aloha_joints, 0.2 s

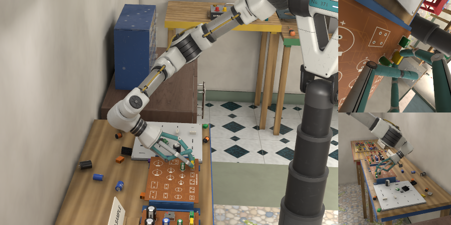R joints 35 44 -49 74 103 -99 -115, 385 -241 44, -54 58 -61, -42 44 79, 43, tips 0 45 164, 18 9 199, -16 10 200. Torso joints 523. Base. Camera 1498 843 1033, -61 -65 -45, -74 67 2
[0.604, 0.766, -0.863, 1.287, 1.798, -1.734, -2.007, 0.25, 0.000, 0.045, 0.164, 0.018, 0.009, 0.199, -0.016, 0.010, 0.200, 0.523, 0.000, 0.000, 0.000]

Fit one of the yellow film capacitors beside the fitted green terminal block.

[0.603, 0.765, -0.865, 1.283, 1.795, -1.732, -2.011, 0.16, 0.000, 0.045, 0.164, 0.004, 0.006, 0.196, -0.003, 0.006, 0.196, 0.523, 0.000, 0.000, 0.000]
